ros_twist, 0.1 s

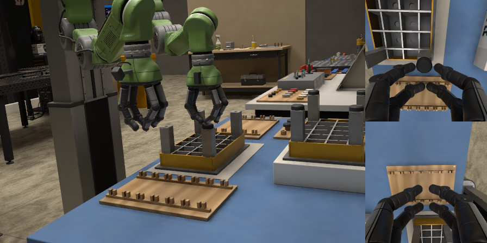R 424 -422 195, 0 0 -100, -100 0 0, 10, tips 18 -13 146, 18 13 147, -18 13 146, -18 -13 146. L 475 -192 155, 0 -1 -100, 100 0 0, 32, tips 19 21 147, 18 -27 147, -18 -9 142, -18 8 143. Base. Camera 917 -1165 385, -46 86 -21, 89 45 -7

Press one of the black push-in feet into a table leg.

right_twist: {linear: {x: 0.000, y: 0.000, z: 0.000}, angular: {x: 0.00, y: 0.00, z: 0.00}}
right_gripper: {position: 0.010}
right_thumb: {thumb_x: 0.000, thumb_y: 0.000, thumb_z: 0.000}
right_index: {index_x: 0.000, index_y: 0.000, index_z: 0.000}
right_middle: {middle_x: 0.000, middle_y: 0.000, middle_z: 0.000}
right_ring: {ring_x: 0.000, ring_y: 0.000, ring_z: 0.000}
left_twist: {linear: {x: 0.049, y: 0.215, z: 0.056}, angular: {x: 0.00, y: 0.00, z: 0.00}}
left_gripper: {position: 0.049}
left_thumb: {thumb_x: 0.000, thumb_y: 0.000, thumb_z: 0.000}
left_index: {index_x: 0.000, index_y: 0.000, index_z: 0.000}
left_middle: {middle_x: 0.000, middle_y: -0.033, middle_z: 0.007}
left_ring: {ring_x: 0.000, ring_y: 0.035, ring_z: 0.007}
cmd_vel: {linear: {x: 0.000, y: 0.000}, angular: {z: 0.00}}
